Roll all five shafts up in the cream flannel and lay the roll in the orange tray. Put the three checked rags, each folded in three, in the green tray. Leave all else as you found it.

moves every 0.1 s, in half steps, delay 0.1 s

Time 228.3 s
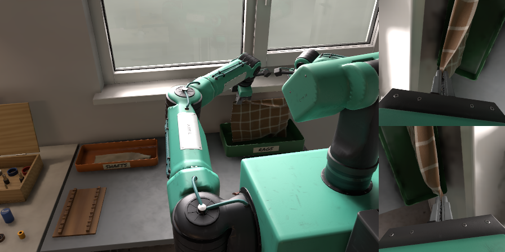C531 R601655549494591542492458590002e666605456 L545655544493591542508542410003e490605447

R503518459494498498500 L500518460492500499500
R504524461494498500500 L501522463492500499500
R503530463492500499500 L503530463492500498500
R503532465492502498500 L503534463492500498500
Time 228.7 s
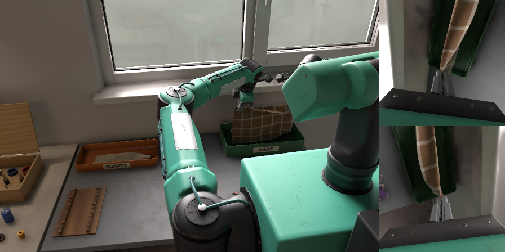C531 R602659540494592538491461592002e671606453 L546659535494592538508538408003e485604447

R500534466494500498500 L500536466494500500500
R500534466494500500500e504512499 L500534468494500500500
R501534469494500500500e502510501 L501534469
R502532473496500499500e502514501 L500536473496500499500
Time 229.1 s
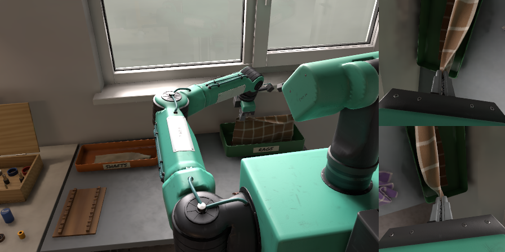C531 R602667533495594533492466594002e674609452 L546667528495594533509533406003e481608447

R502530480496500499500e499514502 L500530479496500499500
R500520485 L500520485
R499508491 L499508491
L497502495
